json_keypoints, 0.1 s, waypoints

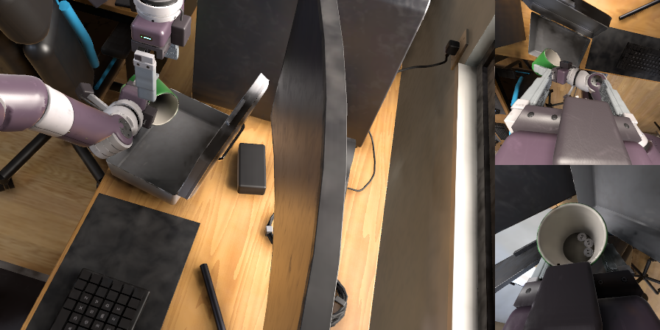R 326 395 877, -8 89 -44, -15 -45 -88, 78. L 405 272 1081, 0 0 -100, 0 -100 0, 94. Camera 634 -323 1695, -6 60 -80, 96 26 13
{"right": {"points": [335.3, 287.6, 929.9, 333.6, 416.7, 920.1, 318.8, 373.2, 834.1]}, "left": {"points": [405.3, 272.3, 1201.1, 405.0, 215.1, 1081.2, 405.1, 329.1, 1081.0]}}

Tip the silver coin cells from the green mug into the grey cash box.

{"right": {"points": [340.2, 290.0, 919.4, 353.0, 416.8, 911.8, 316.9, 385.9, 838.4]}, "left": {"points": [405.0, 271.6, 1201.3, 404.9, 214.6, 1081.4, 404.9, 328.6, 1081.3]}}
